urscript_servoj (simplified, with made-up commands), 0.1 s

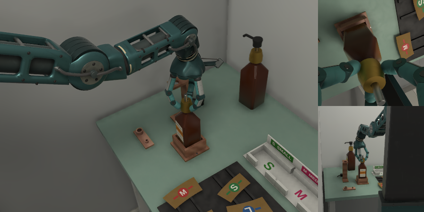R joints -16 49 39 14 -68 144, 601 154 194, -18 -21 -96, -63 -73 28, 32, tips 0 -25 152, 21 12 152, -21 12 152. Torso joints 832. Base. Camera 333 -522 872, 19 71 -68, 93 -36 -11
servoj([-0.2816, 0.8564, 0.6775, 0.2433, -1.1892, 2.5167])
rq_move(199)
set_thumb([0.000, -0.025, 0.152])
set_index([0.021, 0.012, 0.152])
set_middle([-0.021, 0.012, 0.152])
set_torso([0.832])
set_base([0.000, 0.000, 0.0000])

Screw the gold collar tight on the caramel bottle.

servoj([-0.2834, 0.8472, 0.6883, 0.0888, -1.1176, 2.9314])
rq_move(224)
set_thumb([0.000, -0.014, 0.148])
set_index([0.009, 0.006, 0.146])
set_middle([-0.008, 0.005, 0.146])
set_base([0.000, 0.000, -0.0004])
